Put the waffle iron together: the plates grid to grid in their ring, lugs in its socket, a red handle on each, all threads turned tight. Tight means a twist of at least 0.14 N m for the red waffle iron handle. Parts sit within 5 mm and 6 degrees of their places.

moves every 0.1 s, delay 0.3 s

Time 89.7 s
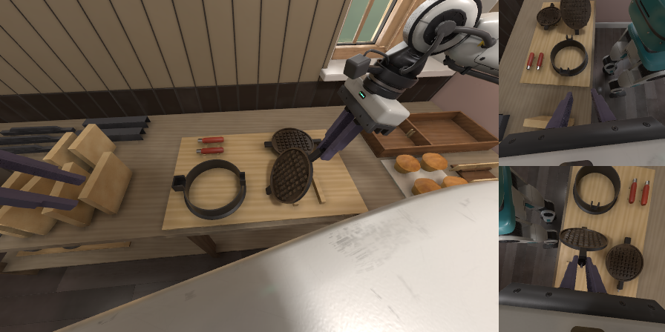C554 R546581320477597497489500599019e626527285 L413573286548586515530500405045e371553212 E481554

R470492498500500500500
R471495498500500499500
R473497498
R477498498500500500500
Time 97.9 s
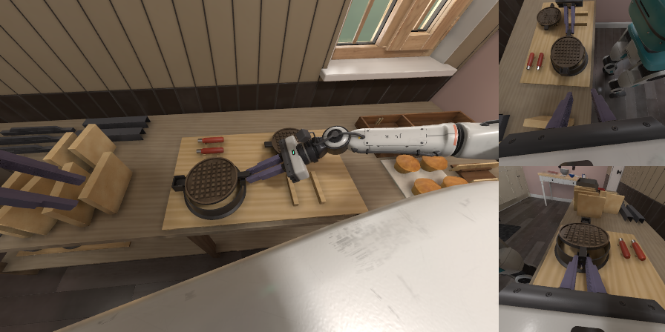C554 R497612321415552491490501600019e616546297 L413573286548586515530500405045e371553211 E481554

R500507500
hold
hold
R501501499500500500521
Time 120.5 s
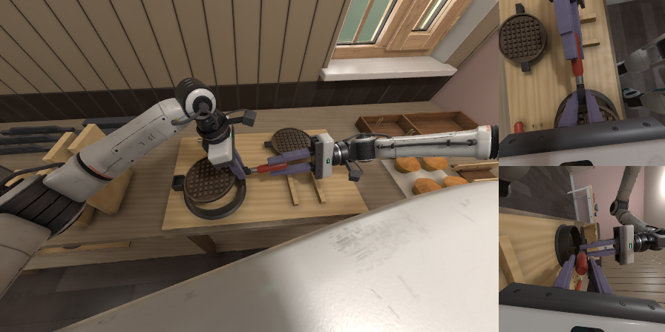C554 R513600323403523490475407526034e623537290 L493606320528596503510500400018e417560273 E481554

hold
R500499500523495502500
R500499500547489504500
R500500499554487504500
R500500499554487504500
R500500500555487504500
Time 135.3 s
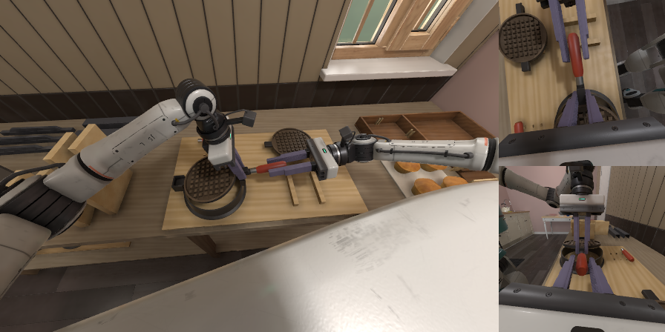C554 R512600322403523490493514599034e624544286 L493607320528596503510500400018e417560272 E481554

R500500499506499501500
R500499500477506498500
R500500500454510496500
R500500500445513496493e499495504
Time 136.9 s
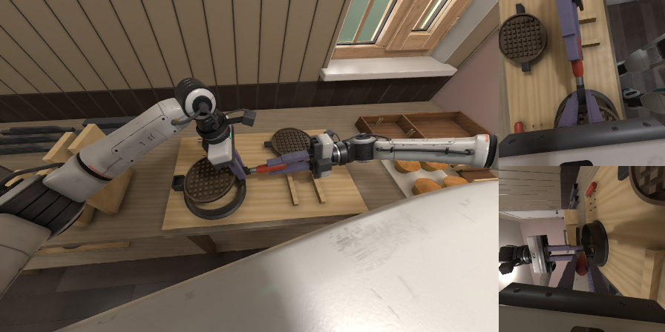C554 R512600322403523490524595481024e624542287 L493606320529596503510500400018e417560273 E481554

R500500500444514495500
R500500500443514495500
R500500500443513495500
R500501500443513495500
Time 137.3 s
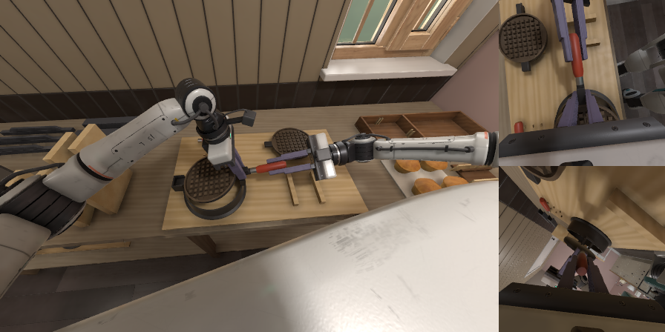C554 R512600322403523490519543412024e623541288 L493606321529596503510500401018e417560273 E481554

R499500500443514495500e498496504
R499500500443513495500
R499500500444513495500
R500500499444513495500
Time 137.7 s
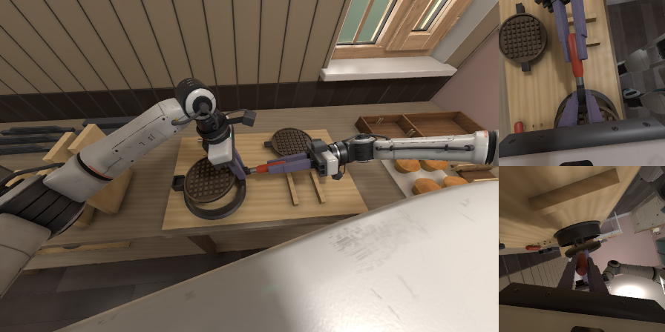C554 R512600322403522490497449414024e623540289 L493606321528596503510500401018e417560272 E481554

R499500499443513495500
R499500500443513495500
R499500500447512496510e498494505
R499500499467508497500
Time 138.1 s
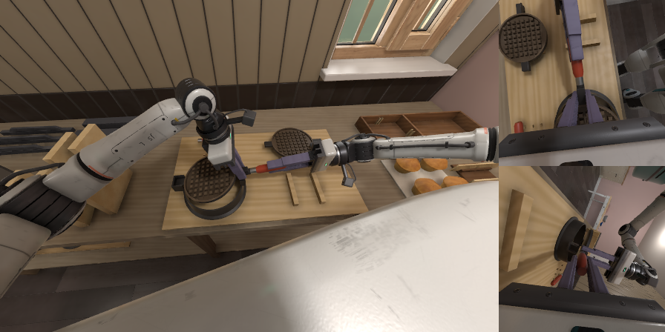C554 R512600322403523490479403485024e623539290 L493606321529596503510500401018e417560273 E481554

hold
hold
R500500500500500500500
hold
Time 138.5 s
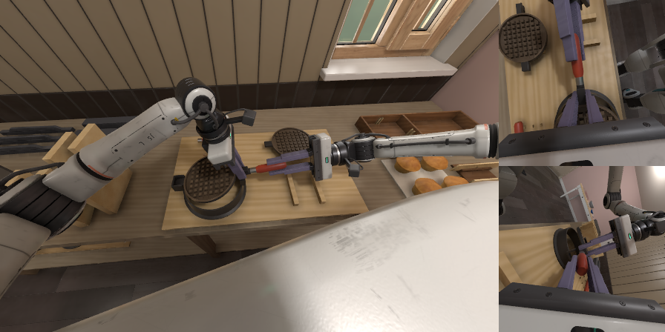C554 R512600322403523490475414545024e622537291 L493606320529596503510500401018e417560273 E481554

hold
hold
R500500500524494502500
R500500500549488504500
R500500500557487504500
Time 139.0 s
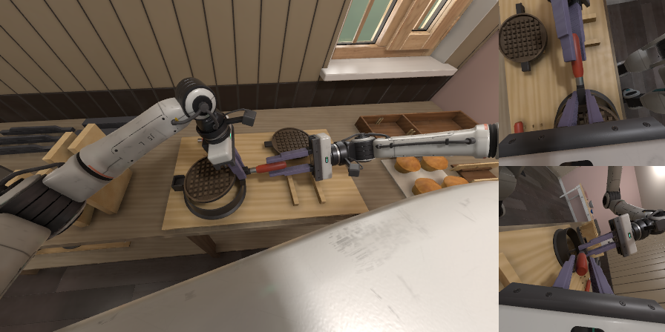C554 R512600322403523490475415547034e622537291 L493606320529596503510500400018e417560273 E481554

R500500499557487504500
R500500499557487505500
R500500500557486505500
R500500500557486504500
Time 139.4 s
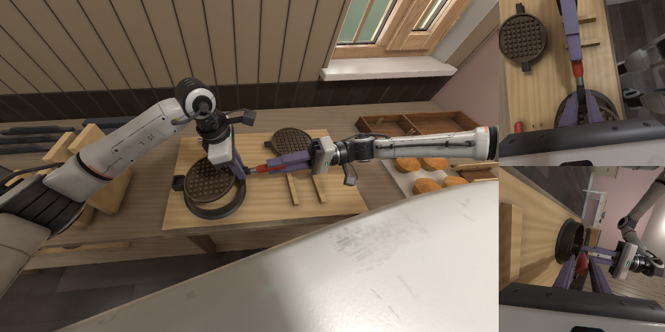C554 R512600322403523491479405478034e623538290 L493606320529596503510500400018e417560273 E481554

R500499500556487504500
R500499500556487505500e500500500
R500500500557487505500
R499500500557487504500
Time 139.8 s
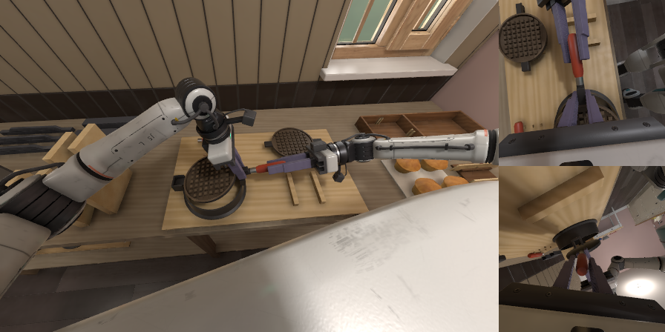C554 R512600322403523490499456410034e623540289 L493606320529596503510500401018e417560273 E481554

R500500499557487504500
R500500499557486504500
R500500500557486505500
R500500500557487505500
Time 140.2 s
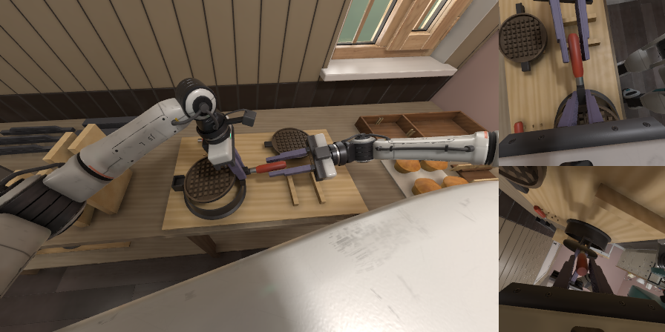C554 R512600322403523490516529406034e623541289 L493606320528596503510500400018e417560272 E481554

R500500500557487505500
R500499500557487504500
R500499500557487504500
R500500499557486505500e500500500
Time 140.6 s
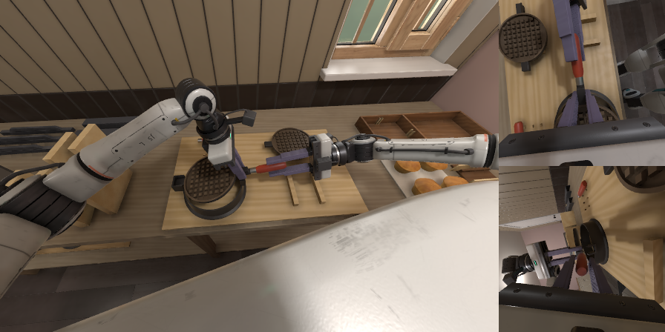C554 R512600322403523490524594477034e624542288 L493606320529596503510500401018e417560272 E481554

R500500499557486505500
R500500500557487505500
R500500500556487504500
R500500500557487504500
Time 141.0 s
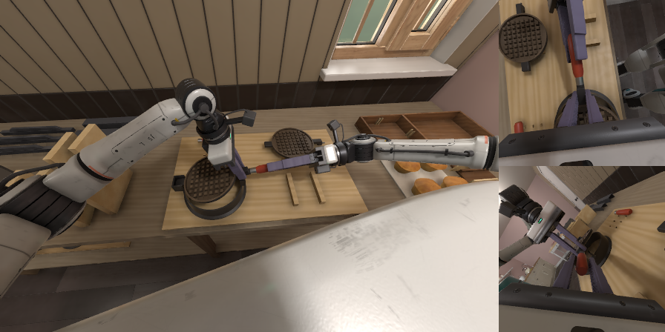C554 R512600322403523490515584552034e624543287 L493607321529596503510500400018e417560273 E481554

R500500500557486504500
R500500500557486505500
R500500500553487504483
R500500499532492502500
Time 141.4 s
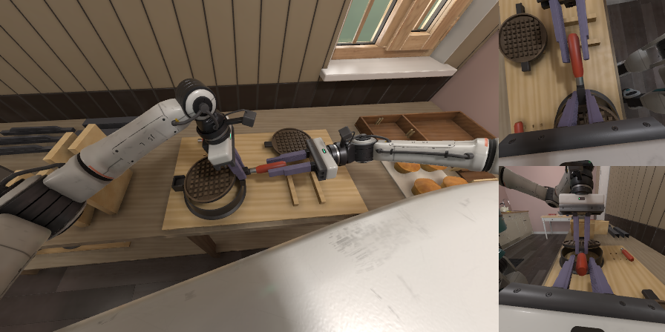C554 R512600322403523491494514599034e624544286 L493607320529596503510500400018e417560272 E481554

R500499499508498501500
R500499500487503499500e499497503
R500500500473507498500
R500500500467508498500
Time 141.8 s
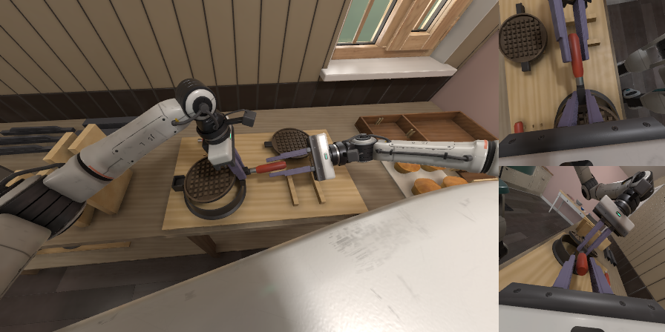C554 R512601322403523490479446582034e625546285 L493607321529596503510500401018e417560272 E481554

R500500500466508497500
R500499500467508497490
R500500500467508497500
R500500500466508497500
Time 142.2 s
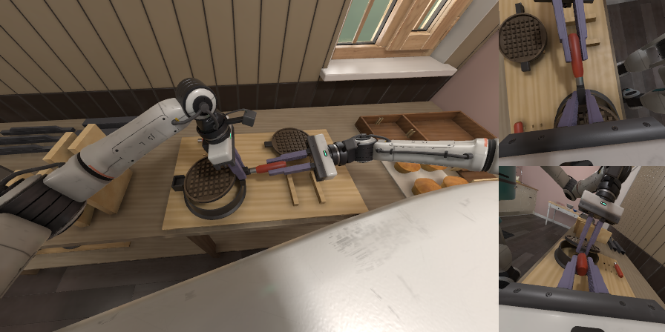C554 R512600322403523490486482597024e624545286 L493606321528596502510499400018e418560273 E481554

R500500500465509498500
R500500500465509498500
R500499500466508497500
R500500500465508497500
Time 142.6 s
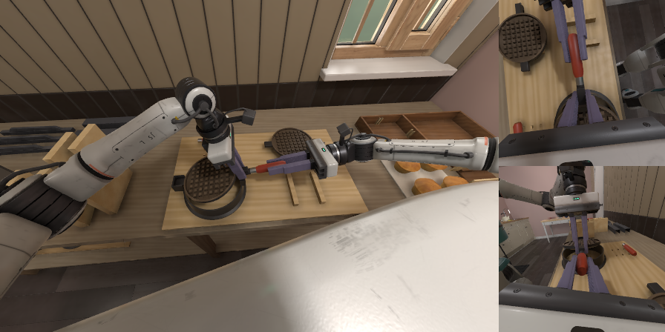C554 R512600322403523490498532595025e624544286 L493606320529596501510498400018e418560273 E481554

R500500500466508497500
R500500500466509497500
R500500500465509497500
R500500499465508497500e499496503
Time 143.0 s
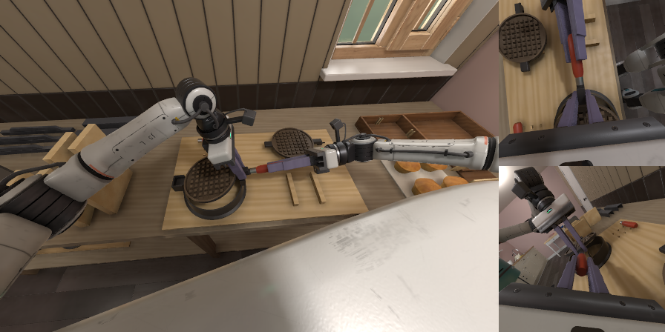C554 R512600322403523490510573567025e624544286 L493607320529596501509498400018e418560273 E481554

R500500500468508497500
R500500500480505498500
hold
hold
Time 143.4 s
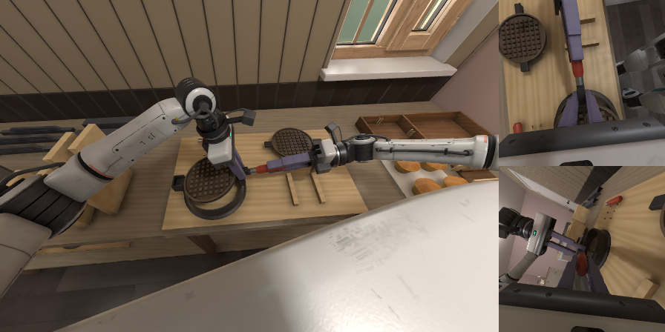C554 R512600322403523490519594527025e624543287 L493606320529596501509499400018e418560273 E481554

hold
hold
R500500499499501500512
hold
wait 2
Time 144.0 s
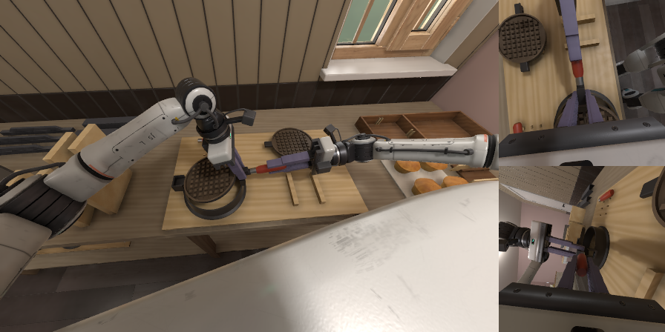C554 R512600323403523490522597511024e624543287 L493606320529596501509499400018e418560273 E481554

R500500500499500499500
hold
hold
hold
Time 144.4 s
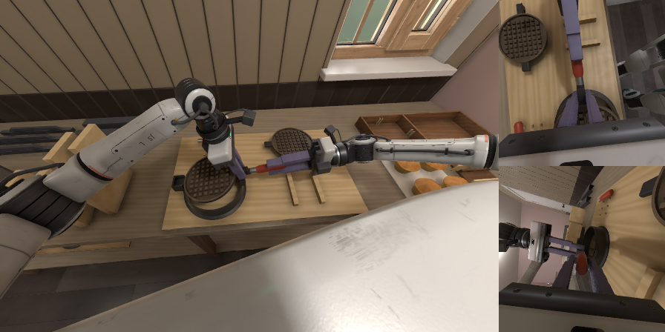C554 R512600322403522491522597510036e624543287 L493606321529596503510500401018e417560272 E481554

R500499500508498501500
R500499500517496502500
R500500500527493502500
R500500500535490502500
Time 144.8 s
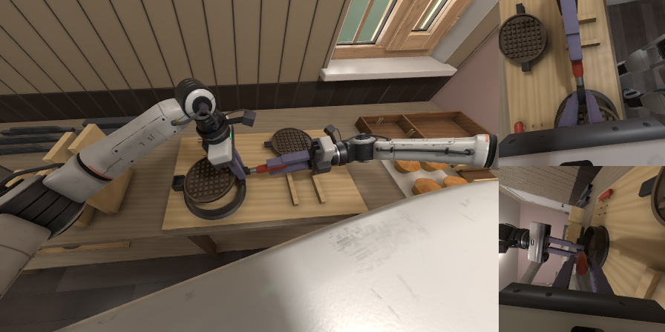C554 R512600322403523490522597509036e624542287 L493606321529596503510500401018e417560272 E481554

R500500500539488501500
R500500500540487500500
R501501499539485498500
R501501499538485494500
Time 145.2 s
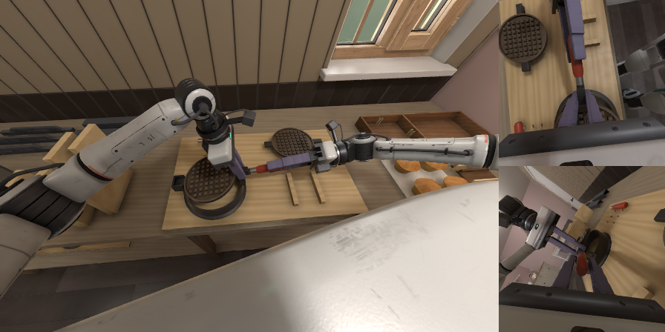C554 R512600322403523490517590541036e624543287 L493606321529596503510500400018e417560272 E481554

R501501500537486490500
R501501500534487487500
R501500501527491488500
R501500501519494491464
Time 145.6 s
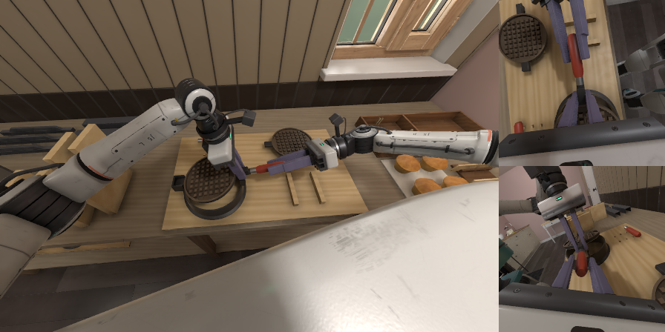C554 R513601322406532485503550587036e624542287 L493606320529596503510500400018e417560272 E481554

R501500500510497496500
R500500500503499499500
hold
hold
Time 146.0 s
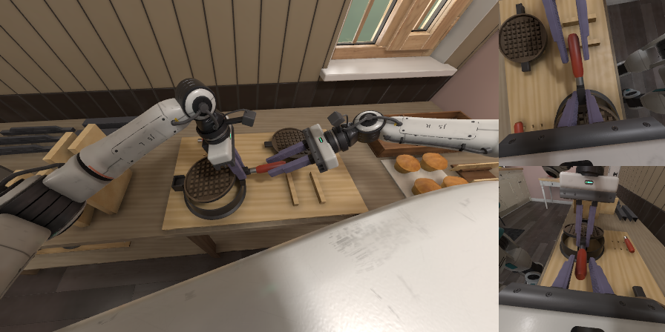C554 R513601323416554491491502600036e625539286 L493606321529596503510500400018e417560272 E481554

hold
hold
hold
L500498499500500499522
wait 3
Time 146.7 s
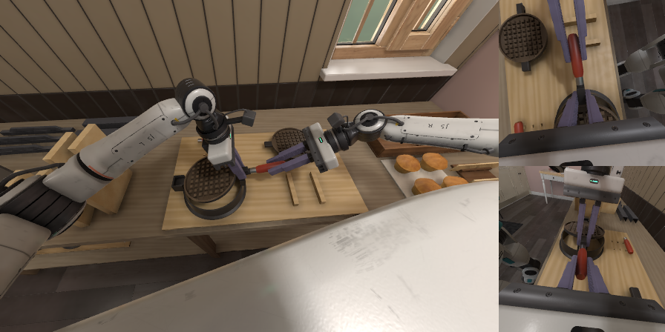C554 R513601323417555492490500599024e626539285 L493606321529596503510500401018e417560272 E481554

hold
L499500500500500500500
R500503500499500501500 L498498500
R501509500499501504500 L497494499
R502515499499501506500 L496490499
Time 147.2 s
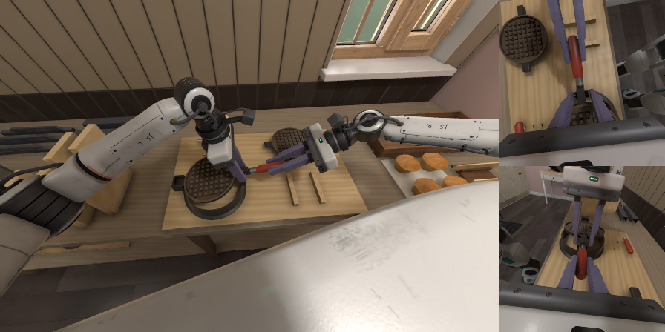C554 R513601323417555492490500599024e625539286 L493606320529596503510500401040e417560272 E481554

R502518499499500507500 L495485500
R502519500499500507500 L494482500
R501520500500501507500e495509506 L494481499
R501517500500501506500e495510505 L494481499
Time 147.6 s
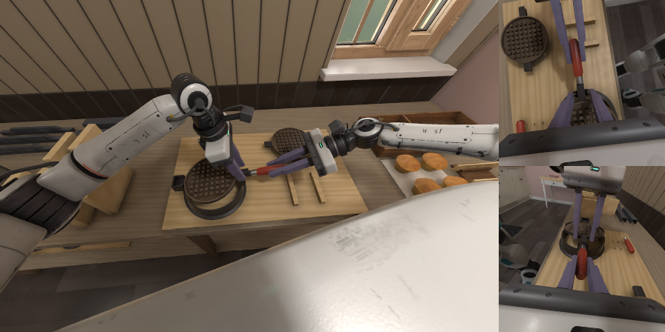C554 R514605323414550491490500599024e625540286 L492603320529596503510500401040e416559273 E481554

R501513500499500504500e496510503 L495482499
R501510500499501503500e496508503 L495484500
R501509500500501503500 L496487500
R500506500 L498492499
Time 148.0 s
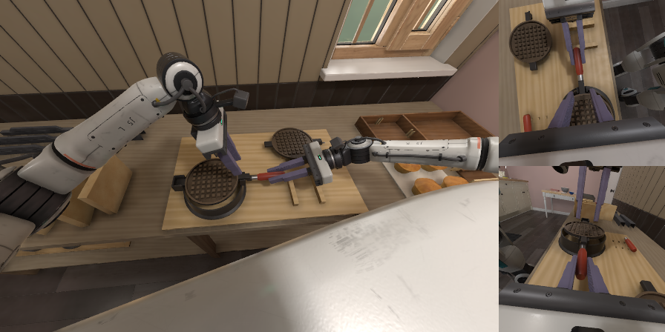C554 R514614323408539491490500599024e623546288 L490595320529596503510500401040e415555273 E481554

R501502500499500500500
R501501500
hold
hold
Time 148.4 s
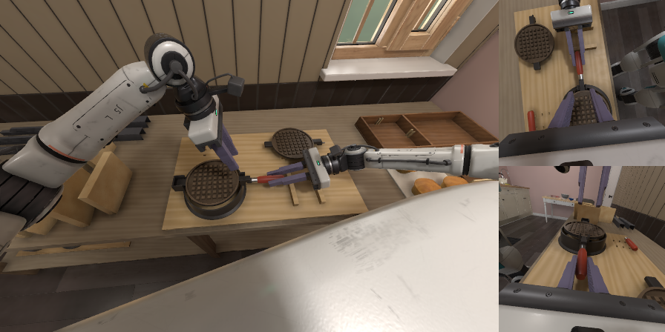C554 R514618323406534491490500599024e621549289 L488589320529596503510500401040e414552274 E481554

hold
R501501500500500500516
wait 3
R500500500
hold
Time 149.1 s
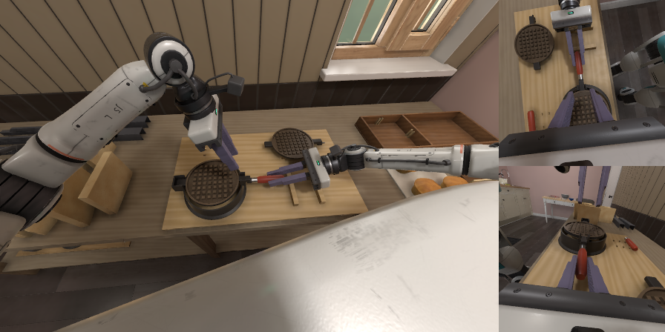C554 R514618323406534491490500599024e622549289 L488589320529596503510500401040e414552274 E481554

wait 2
R503492500500500499500 L492497497500499499505
R507483501500500498500 L483494493
R513475502500500497500 L474491489500498498500
R519470506500500495500 L467489485500497497500
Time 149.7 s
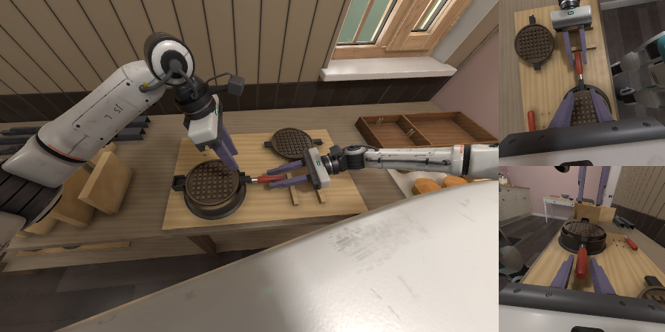C554 R514618323406534491490500599040e621549289 L488589320529596503510500401040e414552274 E481554

R529476517501500490500 L460487483501497496500
R539485528501500486500 L456486481501497496500
R545495536501500484500 L455486480500497497500
R548501540501499483500 L456487480499497497500
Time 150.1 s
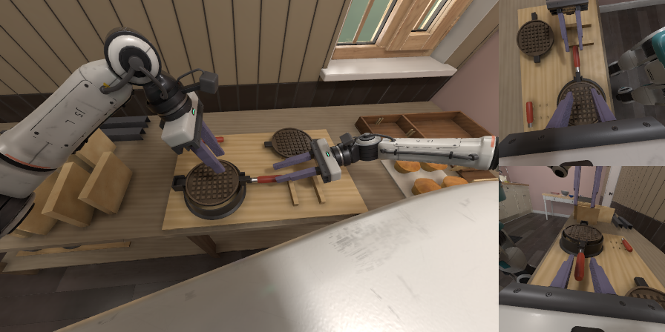C554 R520608324408539491490500600040e626541285 L477586315532595504513500401045e403553268 E481554

R549503542501499482500 L455489481500497496500e471503464
R549503542502500481500 L454491481500497496500
R549503542502500480500 L454493480500496496500
R549503542502500480500 L454493480500496496500
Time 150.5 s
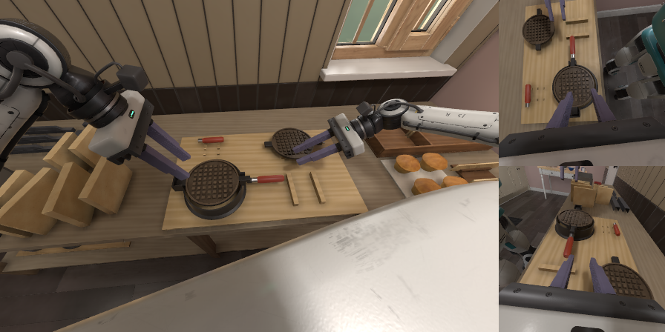C554 R539605340420560492490500599040e627537284 L458579306537593508518501402045e387553253 E481554

R548503541502500480500e482500527 L454495480500497497500
R545504539502499481500e479496529 L454497480500497497500
R533512531501499484500e479500525 L457497482500497496500
R519520522501500488500 L462497484500497497500
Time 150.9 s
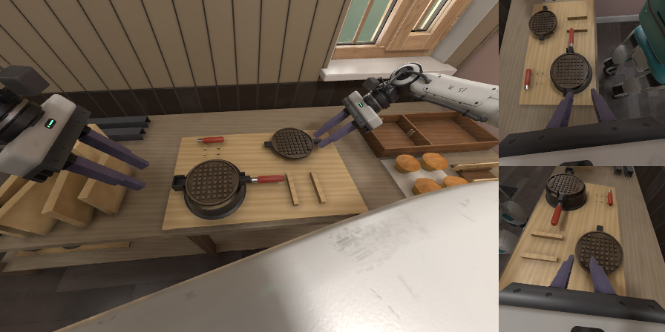C554 R558605356438578494490500600040e622539292 L440576298542590511524501403045e376553233 E481554

R506523512501500493500 L471498487500498498500
R497520503 L480499491500499499500
R496512500 L490499496
L497500499499499500500
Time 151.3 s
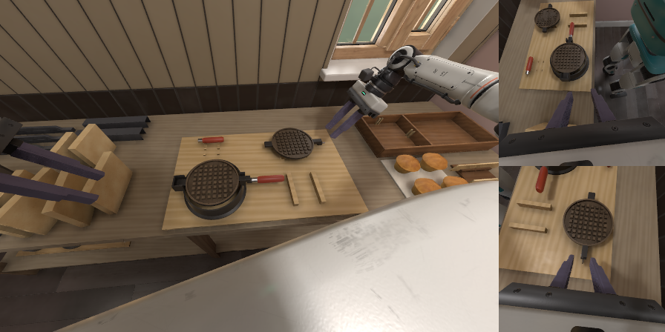C554 R576610373461592495490501600040e613539302 L419574289547587514529500404045e370549214 E481554

hold
L500500500500500500500
L500500500
hold
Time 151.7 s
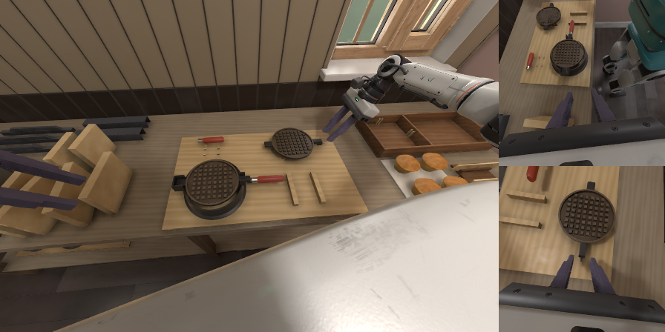C554 R575615373463593496490501600040e612541303 L413574286548587515530500405045e369548209 E481554

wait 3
R497506499
R494512499
R493517499
R493517499
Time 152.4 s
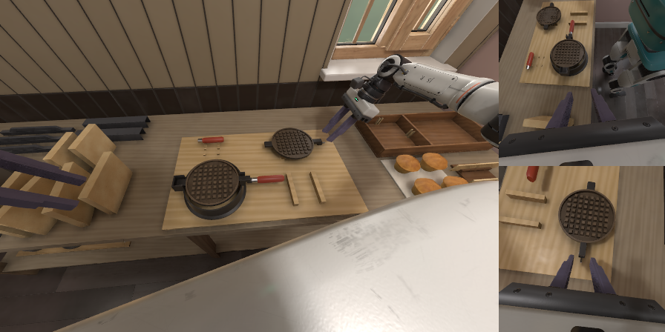C554 R575615373463593496490500600040e612541303 L413574286548587515530500405045e369548209 E481554

R494515499
R495511500
R496510500
R496509500
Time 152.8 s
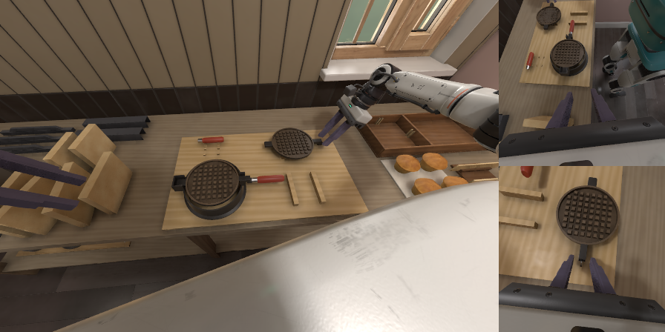C554 R572622373463593496490501599040e611543304 L413574286548587515530500405045e369548209 E481554

R498505500
hold
hold
R500500500500499500460
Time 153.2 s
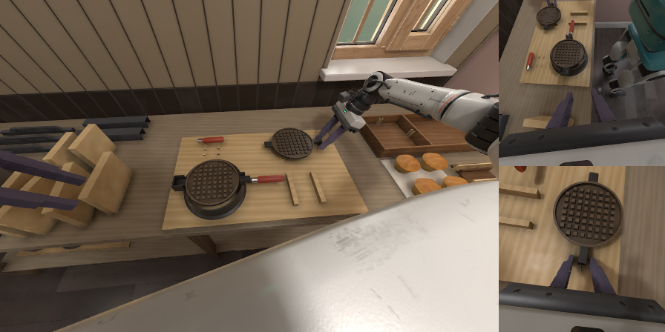C554 R570627373463593496490501599040e609545304 L413574286548587515530500405045e369548209 E481554

hold
R500500500
hold
hold
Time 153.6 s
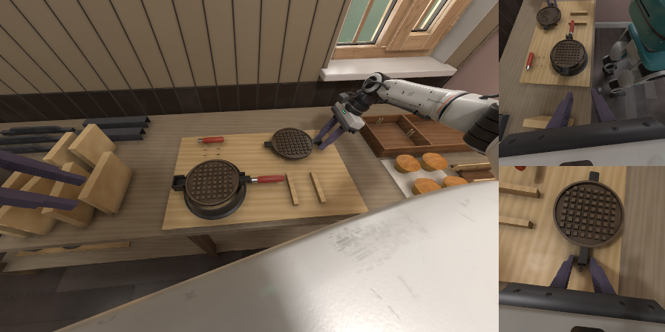C554 R570627373463593495489501599040e609545304 L413574286548587515530500405045e369548209 E481554

hold
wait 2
R500493500501500498500
R500485500501500497500
R498475500501500495500
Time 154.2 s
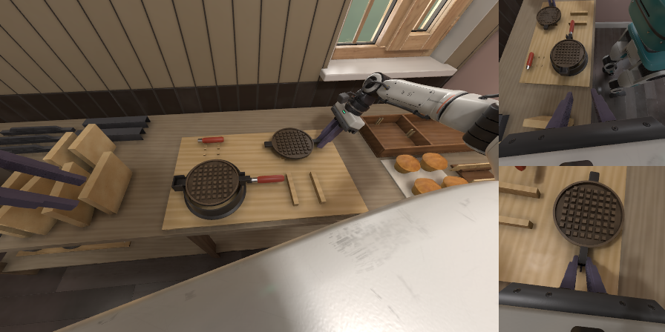C554 R570627373463593495489501599019e609545304 L413574286548587515530500405045e369548209 E481554

R495468500501500494500
R491463499501500494500
R487460499500500494500 L500500500
R483458499500500494500
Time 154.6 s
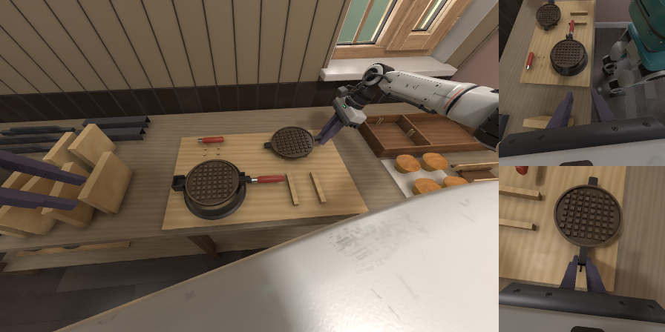C554 R570620373470595497490500599019e610542304 L413574286548587515530500405045e369548209 E481554

R479457499500499494500
R475460498501499494500
R473464497501500494500
R470467497500500495500e481485514
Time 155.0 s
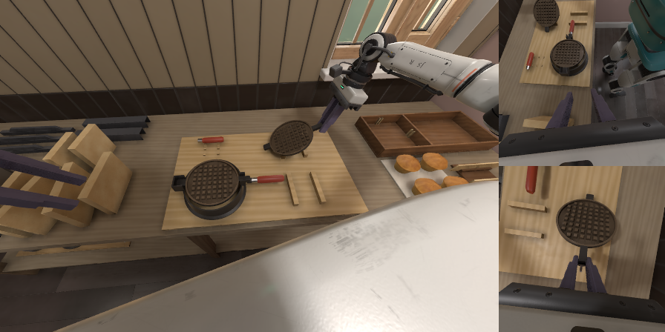C554 R564603372482598498490500599019e610536305 L413574286548587515530500405045e369548209 E481554

R467469497500500495500e477485517
R464473497500499494500e474487516
R463477497500499494500e471488516
R463481496500500495500e470489515
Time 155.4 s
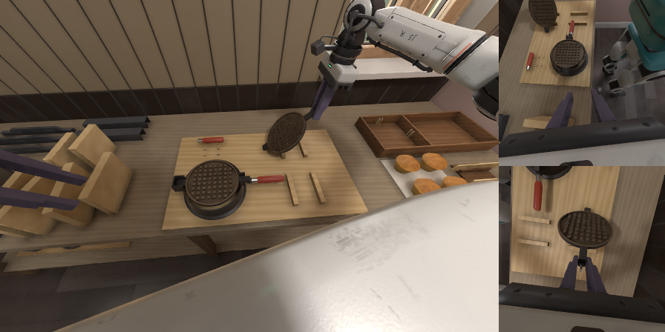C554 R552588371493600499490500600019e603531310 L413574286548587515530500405045e369548209 E481554

R465483497501500495500e470489513
R468487497501500495500
R469491497500500496500
R470494498500500496500
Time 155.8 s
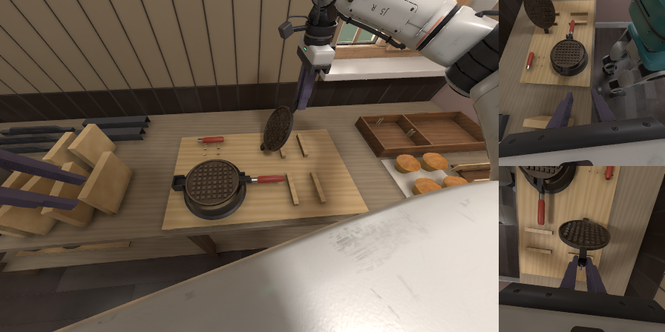C554 R537578369503600500490500599019e590525317 L413574286548587515530500405045e369548209 E481554

R471496498500500496500
R473498498500499497500
R476500498500499497500e477493502
R479498498500500498500e480489500
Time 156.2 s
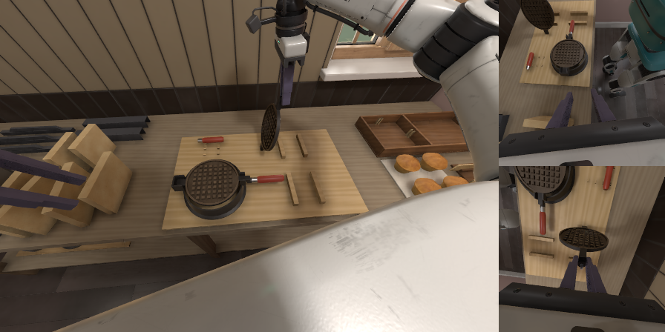C554 R525574368511599501490500600019e576521322 L413574286548587515530500405045e369548209 E481554

R482494498500500498500e482490499
R487482497500502499500e485483497
R490470495500506500500e488473493
R487465490501515501500e486473493
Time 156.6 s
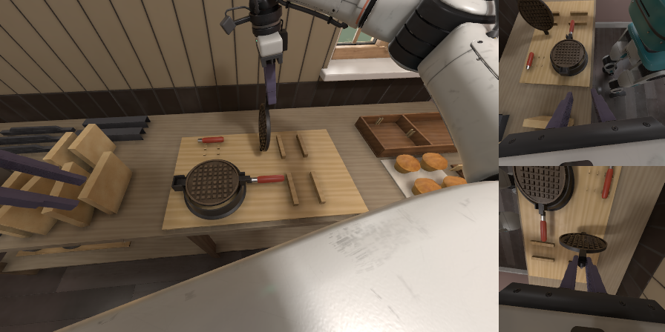C554 R514572367517599501490500599019e564517323 L413574286548587515530500405045e369548209 E481554

R482469486502524501500e483477493
R479476486501529500500e480482492
R480481486501530500500e481487494
R480484485501530500500e484492495
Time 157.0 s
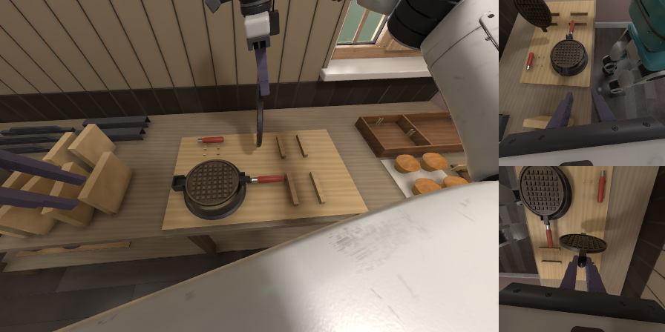C554 R508562363518598498507501600019e557509321 L413574286548587515530500405045e369548209 E481554

R481485485500530500500e486495495
R479486484500530500500e486494495
R479487484501530500500e489494496
R479488484501530500500e492494495
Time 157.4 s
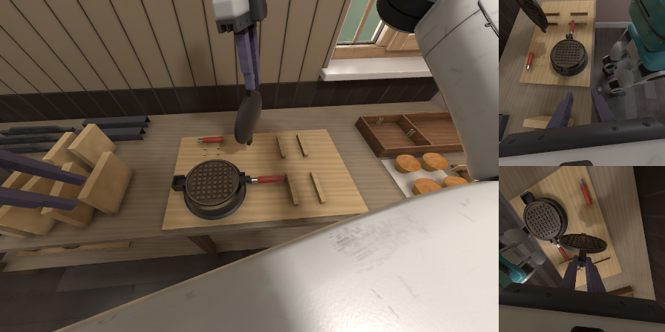C554 R499556357515598491551500586019e549503318 L413574286548587515530500405045e369548209 E481554

R479488484500530501500e493494496
R479489485500530500500e493494495
R478489484501530500500e494494496
R477490484501531500500e496493496
